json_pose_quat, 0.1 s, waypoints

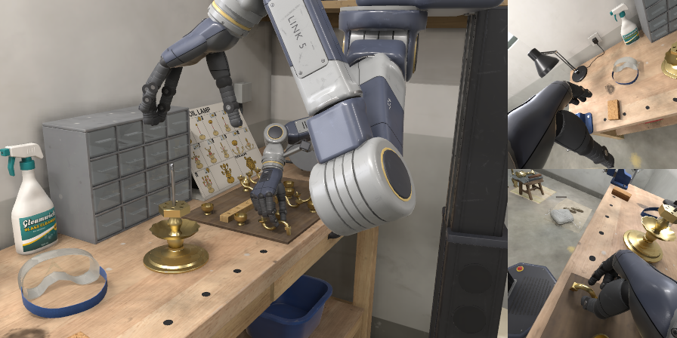R 326 -174 46, -31 9 -95, 29 96 0, 10, tips 15 29 125, 15 64 125, 6 44 74, -10 40 66, -21 39 59. L 322 373 413, 0 0 -100, -100 0 0, 96, tips 15 12 123, 21 -106 124, 4 -106 125, -13 -107 122, -28 -104 102. Base. Camera 47 1016 536, 27 -92 -28, -96 -28 0
{"right": {"position": [0.326, -0.174, 0.046], "rotation": [0.163, -0.145, -0.976, -0.024], "gripper": 0.010, "thumb": [0.015, 0.029, 0.125], "index": [0.015, 0.064, 0.125], "middle": [0.006, 0.044, 0.074], "ring": [-0.010, 0.040, 0.066], "little": [-0.021, 0.039, 0.059]}, "left": {"position": [0.322, 0.373, 0.413], "rotation": [0.002, 0.707, -0.707, 0.000], "gripper": 0.096, "thumb": [0.015, 0.012, 0.123], "index": [0.021, -0.106, 0.124], "middle": [0.004, -0.106, 0.125], "ring": [-0.013, -0.107, 0.122], "little": [-0.028, -0.104, 0.102]}, "base": [0.000, 0.000, 0.000]}

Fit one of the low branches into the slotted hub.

{"right": {"rotation": [0.162, -0.145, -0.976, -0.028], "gripper": 0.006, "thumb": [0.015, 0.035, 0.125], "index": [0.015, 0.060, 0.125], "middle": [0.006, 0.044, 0.073]}, "left": {"rotation": [0.001, 0.707, -0.707, 0.000]}}
